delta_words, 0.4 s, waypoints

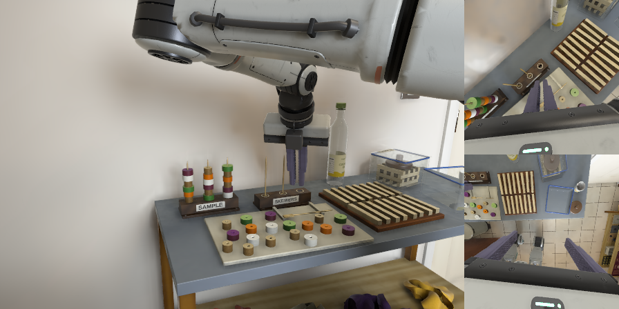R 520 44 651, 0 100 0, 99 0 14, 128. L 149 257 729, 13 90 41, 95 0 -31, 9. Base. Camera 343, 0 26 96, 100 1 0

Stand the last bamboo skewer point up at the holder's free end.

L right 12 down 9 near 10 tipnear 17 cw 19 tipleft 8 open 1 B500500500
